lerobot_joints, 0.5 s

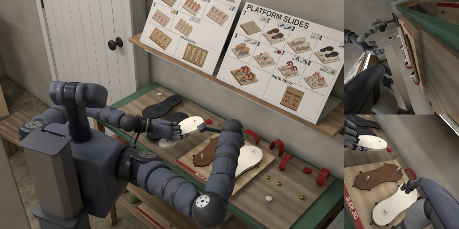R joints 66 126 -49 128 114 -60 1, 316 -442 952, 0 0 -100, 99 14 0, 92, tips 15 -7 125, 23 100 125, 6 101 125, -10 40 66, -21 39 59. L joints 78 15 -89 117 12 -38 -3, 448 -200 887, 82 -46 -35, 45 89 -12, 47, tips 15 -4 125, 16 -86 126, 7 -45 62, -10 -43 56, -22 -42 51. Torso joints 511. Base. Camera -837 -717 1991, 74 32 -59, 39 -92 -1
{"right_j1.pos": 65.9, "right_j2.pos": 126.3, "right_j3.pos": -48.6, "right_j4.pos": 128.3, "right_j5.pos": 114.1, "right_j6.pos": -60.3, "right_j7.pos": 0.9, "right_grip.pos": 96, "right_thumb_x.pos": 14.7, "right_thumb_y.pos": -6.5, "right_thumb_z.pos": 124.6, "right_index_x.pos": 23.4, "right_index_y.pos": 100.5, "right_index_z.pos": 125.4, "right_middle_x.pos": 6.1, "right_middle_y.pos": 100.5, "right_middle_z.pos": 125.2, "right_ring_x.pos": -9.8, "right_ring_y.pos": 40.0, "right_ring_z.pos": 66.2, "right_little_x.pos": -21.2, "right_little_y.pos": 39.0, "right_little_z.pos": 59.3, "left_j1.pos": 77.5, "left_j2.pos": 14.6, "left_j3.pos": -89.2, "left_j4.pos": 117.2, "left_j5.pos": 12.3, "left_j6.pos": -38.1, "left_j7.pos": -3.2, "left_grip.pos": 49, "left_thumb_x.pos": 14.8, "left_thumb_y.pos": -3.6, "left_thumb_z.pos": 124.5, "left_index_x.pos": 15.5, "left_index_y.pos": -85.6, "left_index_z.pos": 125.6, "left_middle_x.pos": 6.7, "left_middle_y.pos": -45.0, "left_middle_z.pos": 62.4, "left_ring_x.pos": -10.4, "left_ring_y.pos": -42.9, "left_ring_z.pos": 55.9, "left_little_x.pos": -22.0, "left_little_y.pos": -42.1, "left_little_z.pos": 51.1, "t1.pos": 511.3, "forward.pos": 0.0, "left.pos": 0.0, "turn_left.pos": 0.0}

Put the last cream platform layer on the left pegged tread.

{"right_j1.pos": 65.9, "right_j2.pos": 126.3, "right_j3.pos": -48.3, "right_j4.pos": 128.4, "right_j5.pos": 114.2, "right_j6.pos": -60.5, "right_j7.pos": 1.2, "right_grip.pos": 96, "right_thumb_x.pos": 14.7, "right_thumb_y.pos": -6.5, "right_thumb_z.pos": 124.6, "right_index_x.pos": 23.4, "right_index_y.pos": 100.4, "right_index_z.pos": 125.4, "right_middle_x.pos": 6.1, "right_middle_y.pos": 100.3, "right_middle_z.pos": 125.2, "right_ring_x.pos": -9.9, "right_ring_y.pos": 40.0, "right_ring_z.pos": 66.0, "right_little_x.pos": -21.5, "right_little_y.pos": 39.6, "right_little_z.pos": 58.6, "left_j1.pos": 85.7, "left_j2.pos": -9.5, "left_j3.pos": -91.6, "left_j4.pos": 92.7, "left_j5.pos": 24.6, "left_j6.pos": -38.9, "left_j7.pos": -4.2, "left_grip.pos": 34, "left_thumb_x.pos": 16.1, "left_thumb_y.pos": -14.4, "left_thumb_z.pos": 124.9, "left_index_x.pos": 16.0, "left_index_y.pos": -75.1, "left_index_z.pos": 125.5, "left_middle_x.pos": 6.7, "left_middle_y.pos": -45.0, "left_middle_z.pos": 62.4, "left_ring_x.pos": -10.2, "left_ring_y.pos": -42.4, "left_ring_z.pos": 55.9, "left_little_x.pos": -21.5, "left_little_y.pos": -41.7, "left_little_z.pos": 51.1, "t1.pos": 509.7, "forward.pos": 0.1, "left.pos": 0.0, "turn_left.pos": 0.0}
